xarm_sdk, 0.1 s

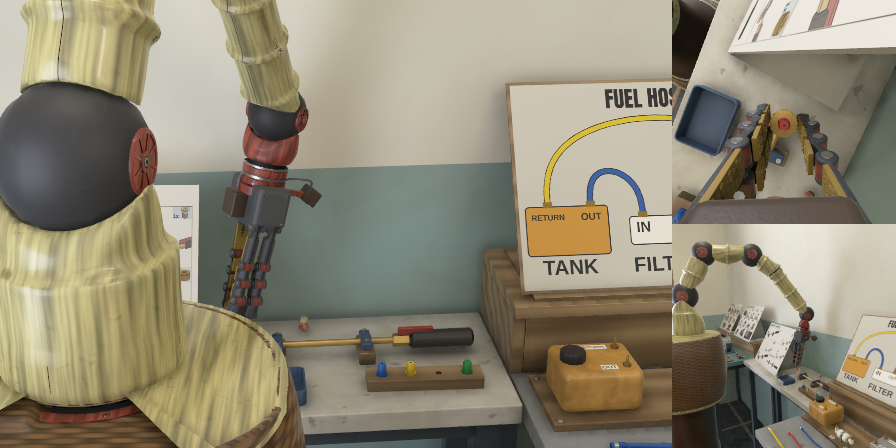R 600 -76 99, -12 23 -97, 87 49 1, 28. Camera -774 -200 748, 93 -1 -36, -2 -100 -1
arm.set_servo_cartesian([599.7, -76.5, 98.9, 179.7, -15.0, 119.5])
arm.set_gripper_position(179)

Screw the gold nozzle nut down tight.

arm.set_servo_cartesian([596.3, -77.5, 99.5, 180.2, -15.2, 92.4])
arm.set_gripper_position(1)
